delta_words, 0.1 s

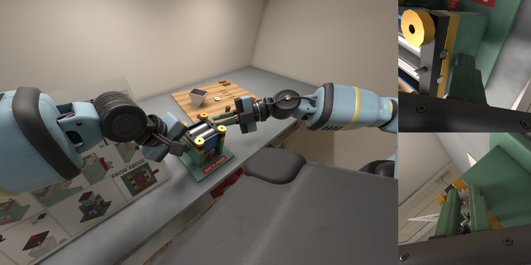R 58 288 352, -94 33 3, 29 86 -41, 12. L -41 310 254, 45 83 34, -66 56 -50, 0. Base. Head -42 44. Camera 387, 0 69 72, 100 0 0

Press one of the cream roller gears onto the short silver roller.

R left 15 down 1 near 12 ccw 1 L right 2 away 1 tipaway 0 open 1 B500500500
